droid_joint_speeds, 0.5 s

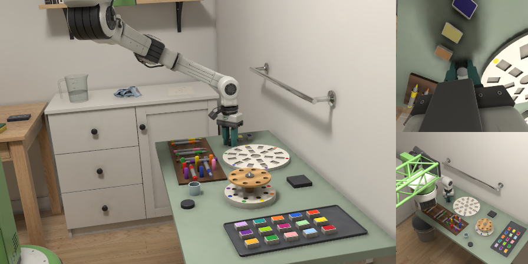R joints -66 72 113 64 -82 -62 -43, 788 259 774, 0 0 -100, 64 -77 0, 26. Torso joints 487. Base. Camera 402 -1222 1334, 16 93 -32, 98 -19 -5

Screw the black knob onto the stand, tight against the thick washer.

[0.00, 0.17, 0.01, 0.58, 0.10, -0.12, -0.73, 1.00, 0.003, 0.000, 0.000, 0.000]
